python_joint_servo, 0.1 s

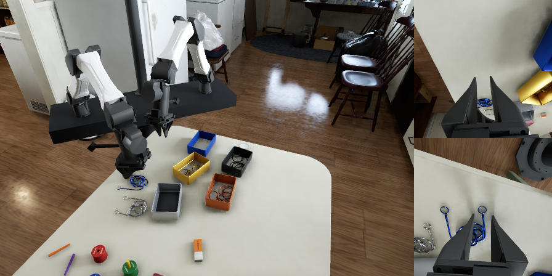R joints 17 45 80 50 85 -38, 477 -183 13, 8 11 -99, -83 56 0, 28. L joints 46 30 92 37 92 6, 364 -13 65, 27 -23 -94, 64 77 0, 22. Camera 1220 -210 679, -74 33 -59, 40 92 2
right.servo_j([0.304, 0.777, 1.388, 0.871, 1.489, -0.671])
right.gripper.move(0.028)
left.servo_j([0.804, 0.524, 1.608, 0.650, 1.607, 0.105])
left.gripper.move(0.022)

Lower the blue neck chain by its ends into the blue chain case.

right.servo_j([0.304, 0.777, 1.388, 0.873, 1.488, -0.671])
right.gripper.move(0.017)
